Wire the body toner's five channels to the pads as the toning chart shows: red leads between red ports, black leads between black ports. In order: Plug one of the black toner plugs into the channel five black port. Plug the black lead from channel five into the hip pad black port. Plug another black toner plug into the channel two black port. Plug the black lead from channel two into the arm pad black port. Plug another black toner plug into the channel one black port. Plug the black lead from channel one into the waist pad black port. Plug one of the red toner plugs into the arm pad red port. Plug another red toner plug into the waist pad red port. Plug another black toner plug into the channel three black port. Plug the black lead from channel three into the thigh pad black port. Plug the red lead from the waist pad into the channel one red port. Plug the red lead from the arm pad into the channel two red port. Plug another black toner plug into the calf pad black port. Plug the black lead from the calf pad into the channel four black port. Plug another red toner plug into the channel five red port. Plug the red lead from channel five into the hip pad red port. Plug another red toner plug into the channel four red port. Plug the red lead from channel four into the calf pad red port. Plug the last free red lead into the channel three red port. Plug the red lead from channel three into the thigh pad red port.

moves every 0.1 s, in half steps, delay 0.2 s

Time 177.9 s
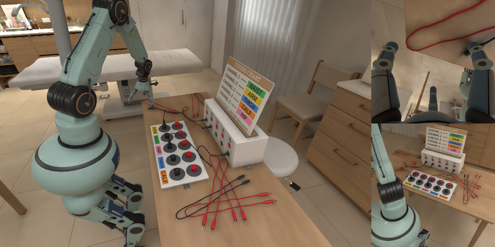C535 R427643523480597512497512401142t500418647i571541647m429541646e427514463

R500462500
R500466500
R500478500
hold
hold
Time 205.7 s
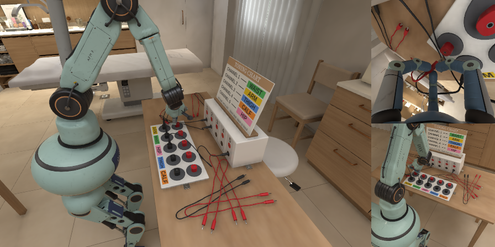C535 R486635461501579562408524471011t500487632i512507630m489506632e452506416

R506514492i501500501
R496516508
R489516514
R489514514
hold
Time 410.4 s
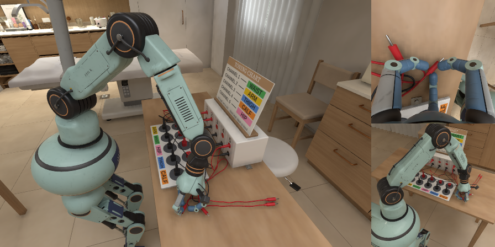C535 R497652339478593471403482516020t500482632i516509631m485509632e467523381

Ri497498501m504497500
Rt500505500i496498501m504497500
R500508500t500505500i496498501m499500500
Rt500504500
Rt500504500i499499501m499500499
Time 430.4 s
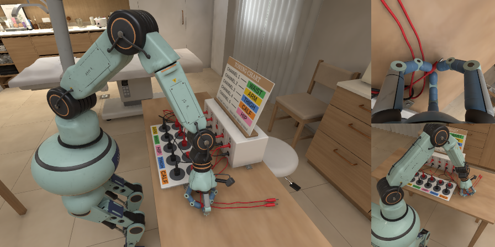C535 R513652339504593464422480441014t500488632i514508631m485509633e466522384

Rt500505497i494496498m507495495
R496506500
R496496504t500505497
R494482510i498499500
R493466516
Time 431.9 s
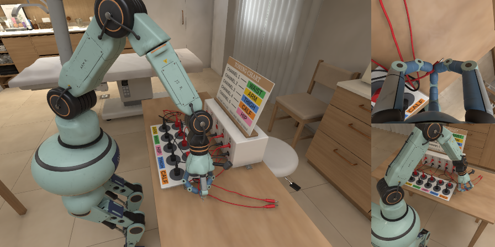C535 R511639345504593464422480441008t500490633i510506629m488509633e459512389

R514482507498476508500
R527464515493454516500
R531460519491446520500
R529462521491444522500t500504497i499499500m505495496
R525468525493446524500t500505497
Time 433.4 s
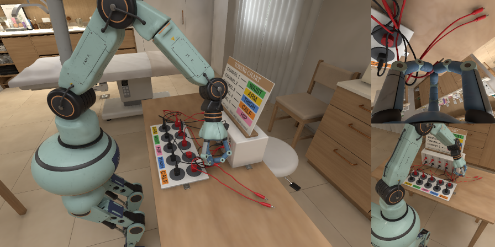C535 R522622365500590456545461420007t500490633i508505629m488509633e457509402

R483496535501452534500
R481498533499452534500
R479500533501454536500
R477504531503456536500
R477508525503458534500
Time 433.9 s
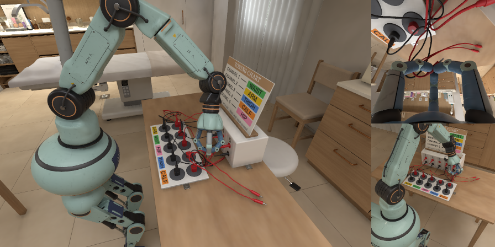C535 R517621375493588454586482452007t500490633i508505629m488509633e456508407

R485506515501474522500
hold
R500500500t500505497
Ri501500501m504495497
hold
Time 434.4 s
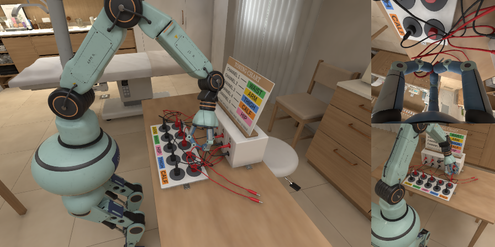C535 R513622380486587452597501475007t500490633i508505629m488509633e457509409

Rt500504497
hold
hold
hold
hold
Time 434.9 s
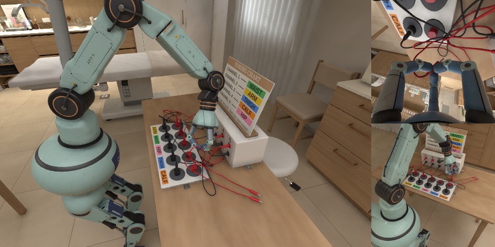C535 R513622380486587453597501474007t500490633i509505629m488509633e457509409

R480524509493488522500
R461546515486480542500
R464554503486486542500
R473550483491496530500
R483532477495500516500
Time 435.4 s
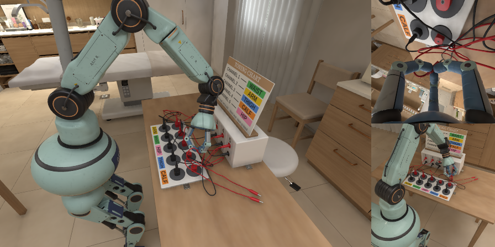C535 R508628381474580446597519482007t500490633i509505629m488509633e465517412

R493512482498502506500
hold
hold
R502500500
hold
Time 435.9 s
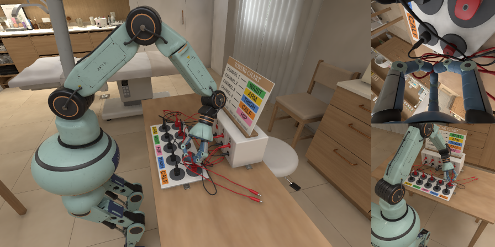C535 R504634377466575443594529481007t500490633i509505629m488509633e469521411

R500498500
R496484502
R494470504
R492464508
R490466510
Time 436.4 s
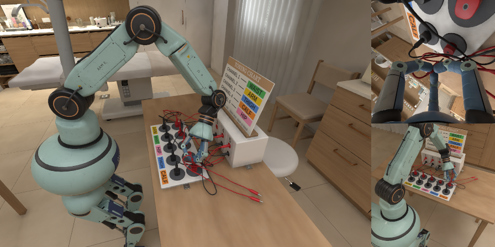C535 R504632377466575443594528481007t500490633i509505629m488509633e467519411

R487480514
R483496517i500501500
R485518517
R489538514
R494546506
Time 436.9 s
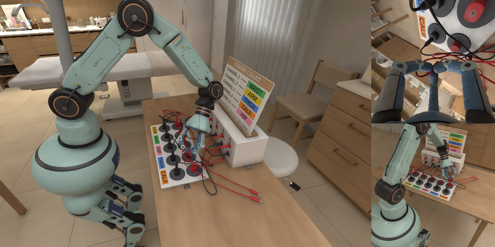C535 R501627381466575443594528481007t500490633i509505629m488509633e464516413

R498544500
R500528498
hold
R500500500t500503498i502501502m503497498
hold
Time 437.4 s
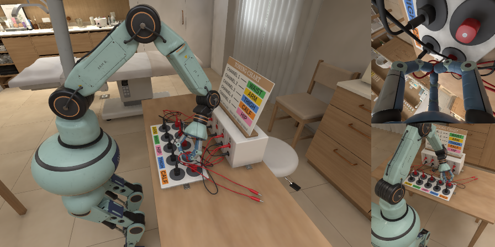C535 R500636382466575443594529481008t500490633i509506629m488509633e468521413

Ri501500501
Ri500499500m504496498
Rt500504497i499499499m504496497
R502500492
R505502482
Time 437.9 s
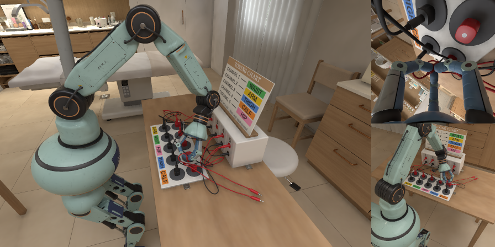C535 R500636382466575443594529481008t500490633i510506630m488509633e468521413

R507502474
R507500470
R509500468
R511500468
R511500468
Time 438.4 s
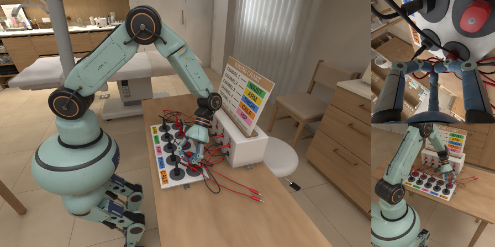C535 R501636375466575443594529481008t500490633i509505629m488509633e469521410

R511500468
R511500480
R510502494
R507500514
R503498532
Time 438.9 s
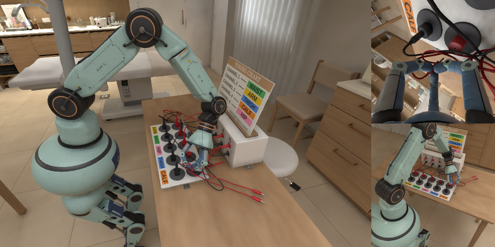C535 R504636369466575444594529481007t500490633i509505629m488510633e470523407

R499498536
R497500532
R497500522
R499500516
hold
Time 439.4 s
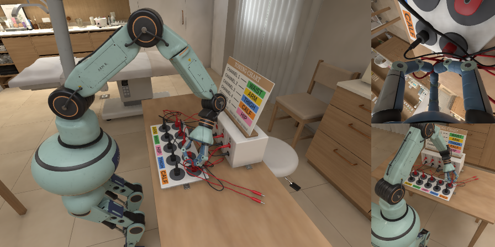C535 R505636377466575443594528481007t500491633i509505629m488510633e470523411

R500500502
hold
hold
R500484498
R502470498500498500500
R500462498500488500500
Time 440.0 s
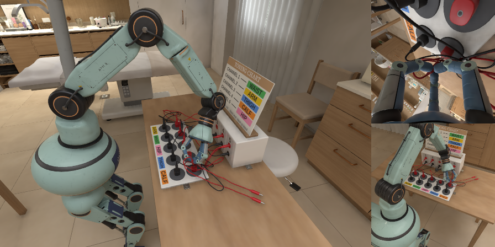C535 R504636378466575443594529481007t500490633i509505629m488510633e469522411

R498462500500478500500
R498472504502476500500
R498482508500476500500
R498486508500476500500
R496486506500476500500
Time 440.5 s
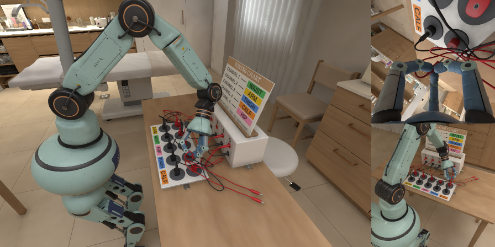C535 R504627378477575438596528499007t500490633i509505629m488510633e462514413

R496492508500478500500
R496498510502480500500
R496500510502480500500
R496500510500480500500
R496506512500480500500
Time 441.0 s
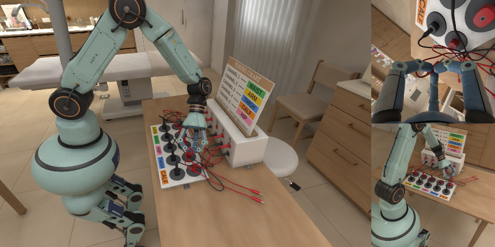C535 R504625380490576436594528519007t500490633i509505629m488510633e456509414

R496510512500482500500
R498508508502488500500
hold
hold
hold
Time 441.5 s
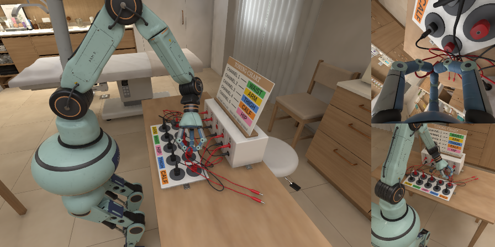C535 R503626383499576435591528531007t500490633i509505629m488510633e455508415

R496504502498488500500
R494508504498474500500
R492508504500468500500
R492508504500470500500
R494512502500472498500
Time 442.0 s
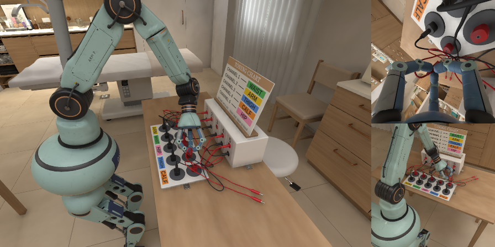C535 R503628383509576435585528545007t500490633i509505629m488510633e452506416

R494516502500472500500
R494518500500472500500
R494520500500472500500
R494526498500476500500
R496532494500480500500
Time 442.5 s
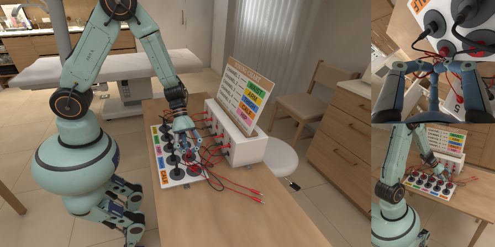C535 R502632384525575439571528564007t500490633i509505629m488510633e451505416

R500526488502488500500
R503514482
R505506474500500500500
R507502470
R509502468
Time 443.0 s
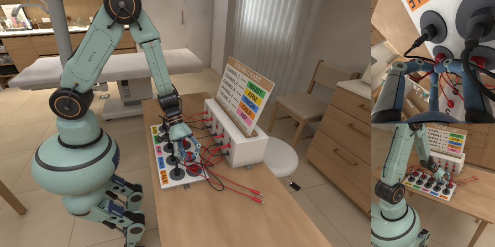C535 R502638379532575443563528572007t500490633i509505629m488510633e455508413

R509502466
R509502466
R509504466
R511506466
R513506468
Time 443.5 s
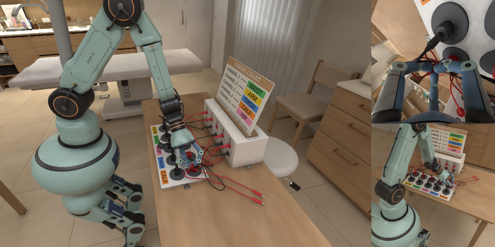C535 R504638371532575442563528572007t500490633i509505629m488510633e457509408

R511502478
R507498486
Ri502500503m504495496
hold
hold
